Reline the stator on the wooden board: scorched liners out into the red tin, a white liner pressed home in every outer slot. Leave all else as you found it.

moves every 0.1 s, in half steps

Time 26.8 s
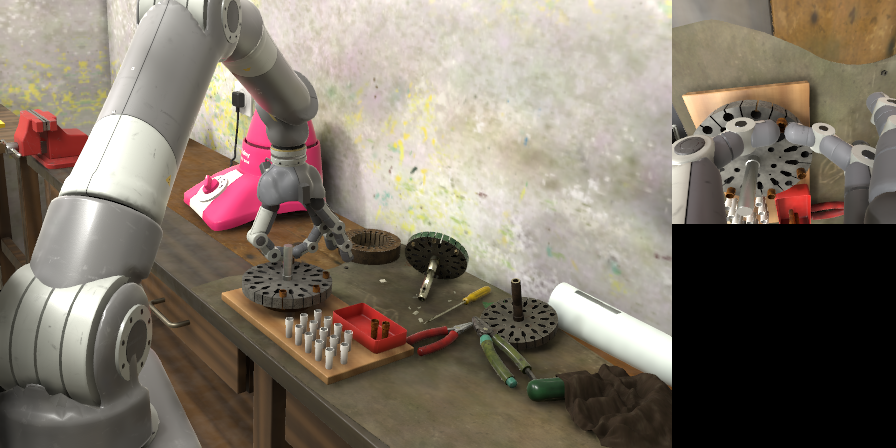C521 R490640567504600502588496547004t500483659i530594677m500511660r470594676e462530479

R502476500495500513500t500504498m500493496
R502454500m500494497r500501500
R505436493500502502500t500503498i500501499
R527440467500514500500i500502499r500502499
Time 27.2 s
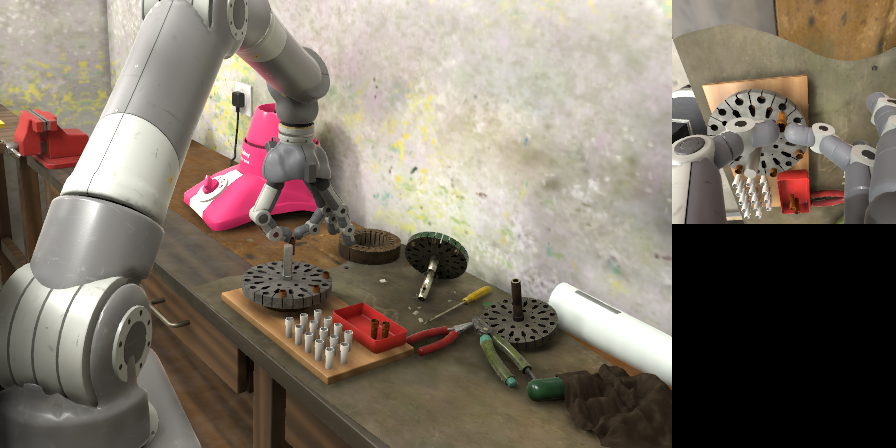C521 R491630566500600501589500545004t500483659i530595676m500511660r470595676e464528477

R552458437498526500500r500502499
R566476417498532500500i500503499m500495497r500503499
R567490411500536500500i500502499
R569502411500536500500i500502499r500502499
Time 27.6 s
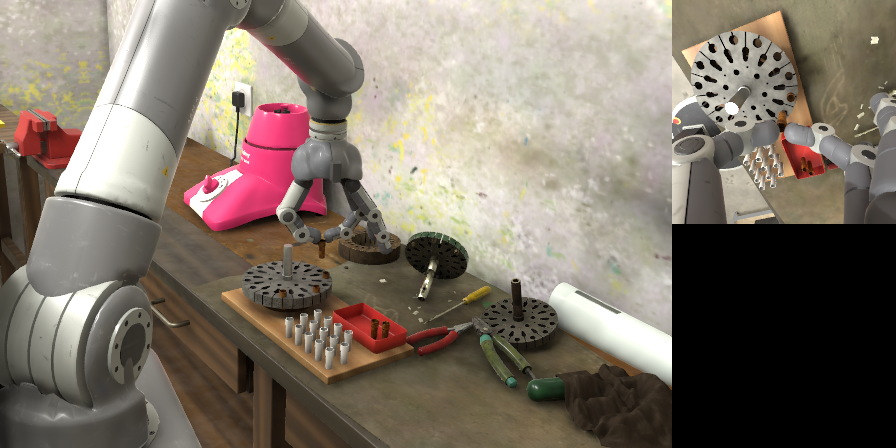C521 R505625548500600501598500521004t500483659i530598675m500511660r470598675e466519466

R569510411498536500500
R569518411498536500500
R566526415500534500500
R559542426500530500500
